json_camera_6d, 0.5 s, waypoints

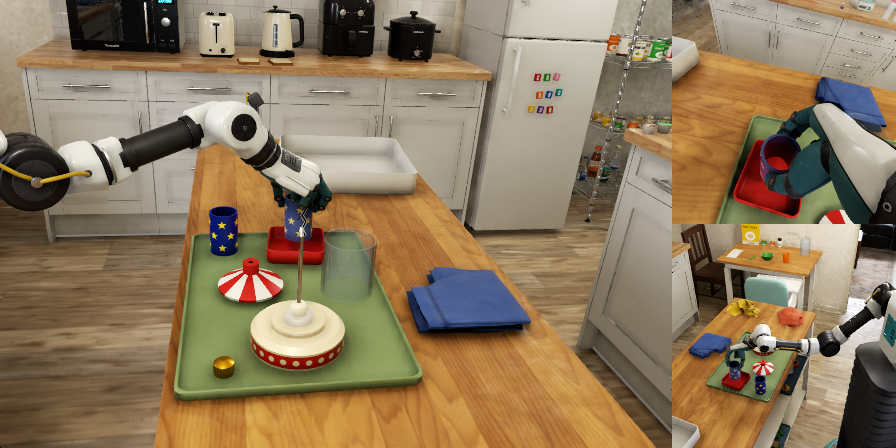R -69 -41 1104, -4 64 77, 100 6 0, 46, tips 15 14 124, 24 74 126, 6 76 125, -10 43 56, -22 42 51. Base. Camera 535, 6 -91 -41
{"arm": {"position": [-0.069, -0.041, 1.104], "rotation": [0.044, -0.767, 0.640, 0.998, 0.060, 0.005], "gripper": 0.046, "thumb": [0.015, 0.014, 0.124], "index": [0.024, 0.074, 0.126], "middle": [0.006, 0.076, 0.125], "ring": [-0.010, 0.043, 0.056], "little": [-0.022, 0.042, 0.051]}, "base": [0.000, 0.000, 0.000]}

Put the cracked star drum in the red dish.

{"arm": {"position": [-0.071, -0.015, 1.116], "rotation": [0.044, -0.767, 0.640, 0.998, 0.060, 0.004], "gripper": 0.031, "thumb": [0.018, 0.028, 0.123], "index": [0.022, 0.066, 0.124], "middle": [0.006, 0.071, 0.124], "ring": [-0.010, 0.042, 0.056], "little": [-0.022, 0.042, 0.051]}, "base": [0.000, 0.000, 0.000]}
